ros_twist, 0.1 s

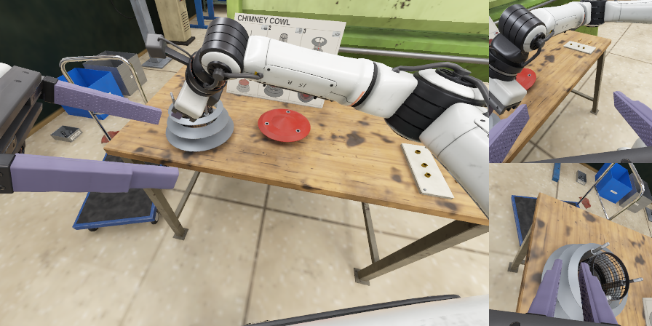R 593 97 185, 55 46 -70, 83 -40 39, 26. L 348 79 298, 21 -83 -52, -95 -29 8, 128. Base. Camera 147 -10 475, 64 -8 -76, -13 -99 0

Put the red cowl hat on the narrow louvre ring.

right_twist: {linear: {x: -0.019, y: -0.060, z: -0.008}, angular: {x: 0.18, y: 0.06, z: 0.00}}
right_gripper: {position: 0.066}
left_twist: {linear: {x: 0.000, y: 0.000, z: 0.000}, angular: {x: 0.00, y: 0.00, z: 0.00}}
left_gripper: {position: 0.128}
cmd_vel: {linear: {x: 0.000, y: 0.000}, angular: {z: 0.00}}
